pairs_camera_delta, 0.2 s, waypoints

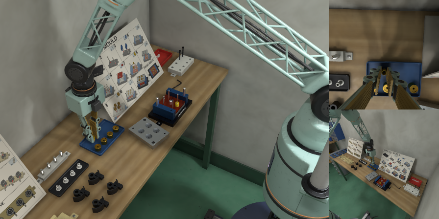R -290 102 1486, -1 73 68, 60 -54 59, 16. Camera 1122, 1 -73 -68

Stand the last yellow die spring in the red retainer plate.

position x=+1 y=-4 z=-2 rotation rx=+0.1 ry=+0.1 rz=+0.2 grip=-7
